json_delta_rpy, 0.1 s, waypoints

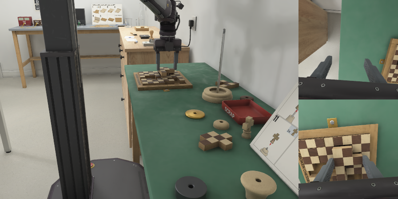R 302 84 53, 0 -1 -100, 100 0 0, 64. L 335 330 152, 1 0 -100, -1 -100 0, 73. Base. Camera 73 -962 325, 13 92 -37, 99 -14 0

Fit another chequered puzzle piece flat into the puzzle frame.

{"right": {"position": {"x": 0.7, "y": 0.0, "z": -3.8}, "rotation": {"roll": 0.1, "pitch": -0.1, "yaw": 0.2}, "grip": 0.47}, "left": {"position": {"x": 0.1, "y": 0.4, "z": -0.2}, "rotation": {"roll": 0.2, "pitch": 0.3, "yaw": 0.4}}, "base": {"forward": 0.8, "left": 0.6, "turn_left": 0.0}}
